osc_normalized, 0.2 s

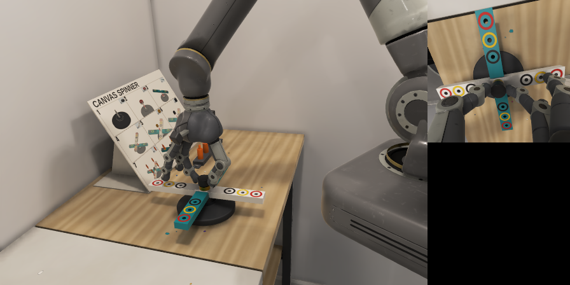R 483 175 96, -1 0 -100, 94 34 -1, 26, tips 0 -27 175, 30 95 176, 0 22 178, -30 96 176. Base. Camera -157 606 508, 74 -55 -39, -61 -79 -6

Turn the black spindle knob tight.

[0.003, -0.004, 0.004, -0.001, 0.001, -0.673, 0.86, 0.000, 0.000, 0.000, 0.000, 0.000, 0.000, 0.000, 0.000, 0.000, 0.000, 0.000, 0.000, 0.000, 0.000, 0.000]
